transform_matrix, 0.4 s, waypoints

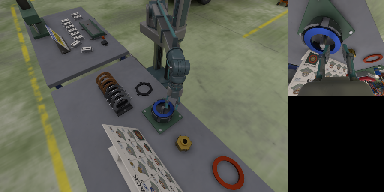R 527 742 111, 19 19 -96, -71 71 0, 37. Base. Camera 862 976 735, -33 -49 -81, -82 58 -2
matrix: -0.680 -0.709 0.187 0.527 -0.684 0.706 0.187 0.742 -0.264 0.000 -0.964 0.111; gripper: 0.037
base: 0.000 0.000 0.000

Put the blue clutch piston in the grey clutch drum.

matrix: -0.706 -0.709 0.009 0.558 -0.708 0.706 0.011 0.716 -0.014 0.001 -1.000 0.105; gripper: 0.072
